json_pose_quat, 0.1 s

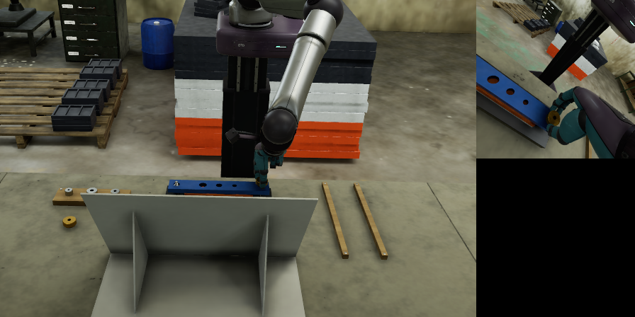R 535 25 76, 1 -1 -100, -100 -4 -1, 24, tips 14 27 124, 23 66 125, 6 67 125, -10 43 56, -22 42 51. Base. Camera 1648 -75 771, -87 3 -49, 1 100 4
{"arm": {"position": [0.535, 0.025, 0.076], "rotation": [0.000, 0.720, -0.693, 0.005], "gripper": 0.024, "thumb": [0.014, 0.027, 0.124], "index": [0.023, 0.066, 0.125], "middle": [0.006, 0.067, 0.125], "ring": [-0.010, 0.043, 0.056], "little": [-0.022, 0.042, 0.051]}, "base": [0.000, 0.000, 0.000]}

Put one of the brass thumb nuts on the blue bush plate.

{"arm": {"position": [0.534, 0.025, 0.075], "rotation": [-0.002, 0.447, -0.895, 0.000], "gripper": 0.009, "thumb": [0.017, 0.045, 0.119], "index": [0.023, 0.058, 0.123], "middle": [0.006, 0.060, 0.123]}}
